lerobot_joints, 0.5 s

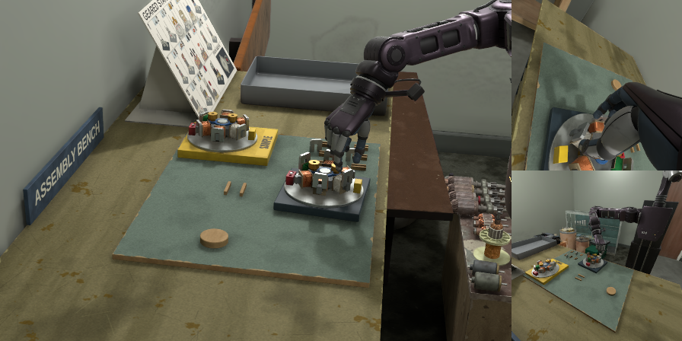R joints 71 88 -82 125 98 -47 -27, 375 -249 103, 1 -1 -100, 54 84 0, 21, tips 13 16 105, 13 63 105, 5 37 61, -8 33 54, -18 33 48. Torso joints 673. Base. Camera 245 1136 734, 19 -88 -43, -97 -22 3
{"j1.pos": 70.8, "j2.pos": 87.6, "j3.pos": -81.9, "j4.pos": 125.0, "j5.pos": 97.8, "j6.pos": -47.0, "j7.pos": -26.6, "grip.pos": 26, "thumb_x.pos": 12.5, "thumb_y.pos": 15.7, "thumb_z.pos": 104.6, "index_x.pos": 12.5, "index_y.pos": 62.7, "index_z.pos": 105.4, "middle_x.pos": 5.2, "middle_y.pos": 36.7, "middle_z.pos": 61.5, "ring_x.pos": -8.3, "ring_y.pos": 33.3, "ring_z.pos": 53.6, "little_x.pos": -18.3, "little_y.pos": 33.4, "little_z.pos": 47.7, "t1.pos": 673.2, "forward.pos": 0.0, "left.pos": 0.0, "turn_left.pos": 0.0}

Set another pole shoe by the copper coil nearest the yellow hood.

{"j1.pos": 68.8, "j2.pos": 97.2, "j3.pos": -81.5, "j4.pos": 120.1, "j5.pos": 95.8, "j6.pos": -41.7, "j7.pos": -24.2, "grip.pos": 28, "thumb_x.pos": 12.5, "thumb_y.pos": 14.7, "thumb_z.pos": 104.6, "index_x.pos": 12.5, "index_y.pos": 63.7, "index_z.pos": 105.4, "middle_x.pos": 5.1, "middle_y.pos": 36.9, "middle_z.pos": 61.8, "ring_x.pos": -8.3, "ring_y.pos": 33.3, "ring_z.pos": 55.3, "little_x.pos": -18.3, "little_y.pos": 33.5, "little_z.pos": 48.7, "t1.pos": 673.1, "forward.pos": 0.0, "left.pos": 0.1, "turn_left.pos": 0.0}
